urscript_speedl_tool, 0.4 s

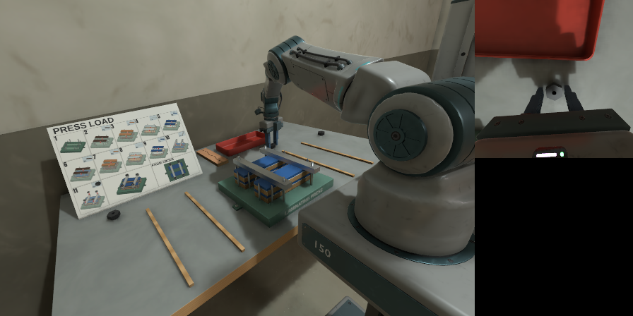R 125 384 956, 0 100 0, 75 0 67, 42. Base. Camera 404, -4 42 91, 99 10 0

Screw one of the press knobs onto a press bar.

speedl(in_tool([0.001, 0.000, 0.000, 0.00, 0.00, 0.00]), a=5)
rq_move(219)
set_base([0.000, 0.000, 0.000])
